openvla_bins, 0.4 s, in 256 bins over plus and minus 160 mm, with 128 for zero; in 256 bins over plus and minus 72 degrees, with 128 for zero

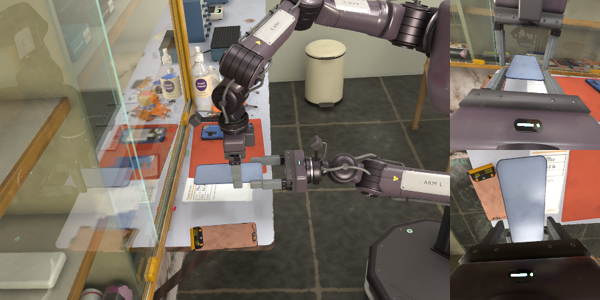R 32 48 1108, 9 81 58, 5 -58 81, 92. L 73 55 1113, -99 4 9, 5 -59 81, 77. Camera 1555, -9 -81 -58

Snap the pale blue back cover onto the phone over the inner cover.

127 128 128 128 128 128 227 129 128 128 121 128 129 165
